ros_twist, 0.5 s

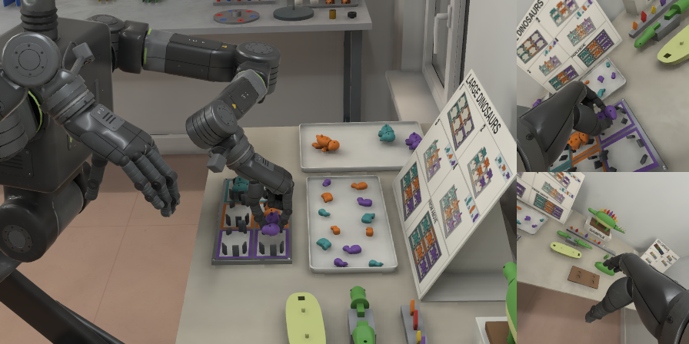R 357 -398 312, 0 0 -100, 100 0 0, 96, tips 15 -12 123, 21 106 124, 4 106 125, -13 107 122, -28 104 102. L 458 -30 64, 0 0 -100, -98 -18 0, 7, tips 16 -31 124, 16 -60 125, 7 -45 63, -11 -42 56, -22 -41 51. Base. Camera 779 -1266 827, -24 86 -46, 97 25 -4

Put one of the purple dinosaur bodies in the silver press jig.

right_twist: {linear: {x: 0.000, y: 0.000, z: 0.000}, angular: {x: 0.00, y: 0.00, z: 0.00}}
right_gripper: {position: 0.096}
right_thumb: {thumb_x: 0.000, thumb_y: 0.000, thumb_z: 0.000}
right_index: {index_x: 0.000, index_y: 0.000, index_z: 0.000}
right_middle: {middle_x: 0.000, middle_y: 0.000, middle_z: 0.000}
right_ring: {ring_x: 0.000, ring_y: 0.000, ring_z: 0.000}
right_little: {little_x: 0.000, little_y: 0.000, little_z: 0.000}
left_twist: {linear: {x: 0.000, y: -0.002, z: -0.042}, angular: {x: 0.02, y: 0.03, z: 0.00}}
left_gripper: {position: 0.000}
left_thumb: {thumb_x: 0.000, thumb_y: 0.000, thumb_z: 0.000}
left_index: {index_x: 0.000, index_y: 0.000, index_z: 0.000}
left_middle: {middle_x: 0.000, middle_y: 0.000, middle_z: 0.000}
left_ring: {ring_x: 0.000, ring_y: 0.000, ring_z: 0.000}
left_little: {little_x: 0.000, little_y: 0.000, little_z: 0.000}
cmd_vel: {linear: {x: 0.000, y: 0.000}, angular: {z: 0.000}}
